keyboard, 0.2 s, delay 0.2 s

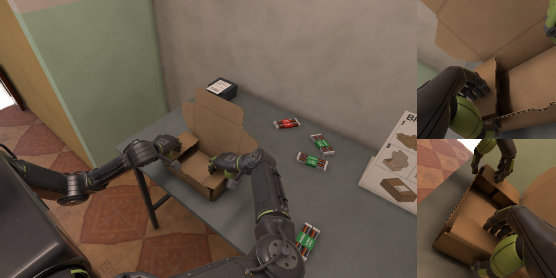R 43 701 526, -11 99 11, -72 -15 67, 56, tips 16 13 125, 21 84 126, 4 85 125, -12 83 122, -27 84 109. L -133 679 607, 1 96 27, -42 24 -87, 52, tips 15 -13 124, 21 -80 126, 4 -80 125, -12 -81 122, -27 -83 110. Base. Camera 759, 0 70 72, 100 0 0

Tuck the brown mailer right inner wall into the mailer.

R> d1 f5 i6 e1 l3 x10 index 0 -2 1 middle 0 -1 0 little 0 -5 0 L> x15 thumb 1 0 1
